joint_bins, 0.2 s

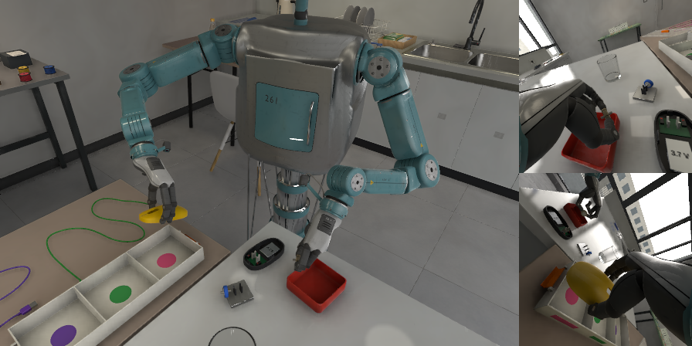R joints 67 47 -74 96 78 -35 -31, 553 -139 127, 37 9 -93, 33 92 22, 59, tips 15 10 124, 21 84 125, 4 84 125. L joints 14 34 -24 117 14 -65 59, 492 202 66, 21 -34 -92, -96 -27 -12, 11, tips 18 -28 106, 18 -64 108, 6 -45 63. Torso joints 382. Base. Camera 1019 364 682, -74 -37 -56, -45 89 1

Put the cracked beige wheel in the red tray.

128 128 128 128 128 128 128 117 128 128 128 128 128 128 128 128 128 122 129 138 127 119 124 139 0 128 128 128 128 128 128 128 128 128 128 128 128 128
